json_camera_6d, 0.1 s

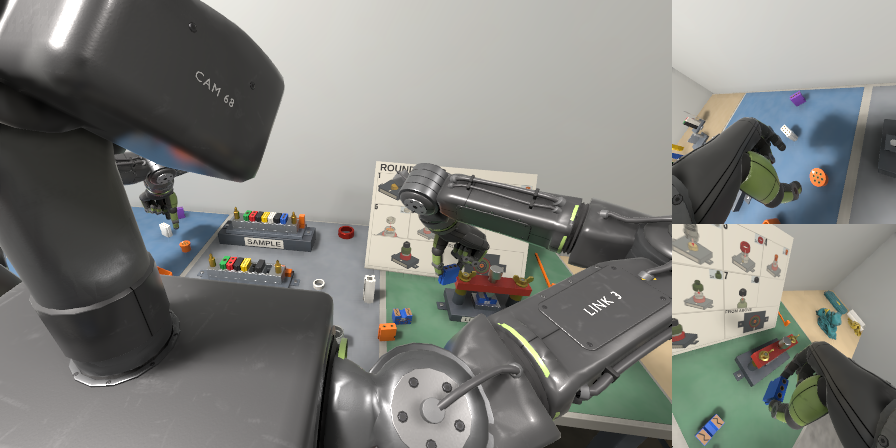R 232 86 646, -1 85 53, 94 -17 28, 20, tips 15 22 124, 15 68 125, 7 45 62, -10 43 56, -22 42 51. L -468 -12 913, -1 85 52, 66 40 -64, 32, tips 15 -15 124, 15 -79 125, 6 -44 74, -10 -40 66, -22 -39 60. Base. Camera 1463, 2 -85 -52
{"right": {"position": [0.232, 0.086, 0.646], "rotation": [-0.330, -0.500, 0.801, 0.944, -0.169, 0.284], "gripper": 0.020, "thumb": [0.015, 0.022, 0.124], "index": [0.015, 0.068, 0.125], "middle": [0.007, 0.045, 0.062], "ring": [-0.010, 0.043, 0.056], "little": [-0.022, 0.042, 0.051]}, "left": {"position": [-0.468, -0.012, 0.913], "rotation": [0.750, -0.341, 0.567, 0.662, 0.396, -0.637], "gripper": 0.032, "thumb": [0.015, -0.015, 0.124], "index": [0.015, -0.079, 0.125], "middle": [0.006, -0.044, 0.074], "ring": [-0.010, -0.040, 0.066], "little": [-0.022, -0.039, 0.060]}, "base": [0.000, 0.000, 0.000]}

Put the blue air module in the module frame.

{"right": {"position": [0.176, 0.072, 0.659], "rotation": [-0.489, -0.464, 0.739, 0.872, -0.248, 0.422], "gripper": 0.004, "thumb": [0.015, 0.034, 0.121], "index": [0.016, 0.056, 0.122], "middle": [0.007, 0.045, 0.063], "ring": [-0.010, 0.043, 0.056], "little": [-0.021, 0.042, 0.051]}, "left": {"position": [-0.502, -0.026, 0.951], "rotation": [0.640, -0.400, 0.656, 0.768, 0.344, -0.540], "gripper": 0.031, "thumb": [0.015, -0.015, 0.124], "index": [0.015, -0.080, 0.125], "middle": [0.007, -0.044, 0.074], "ring": [-0.010, -0.040, 0.066], "little": [-0.021, -0.039, 0.059]}, "base": [0.000, 0.000, 0.000]}
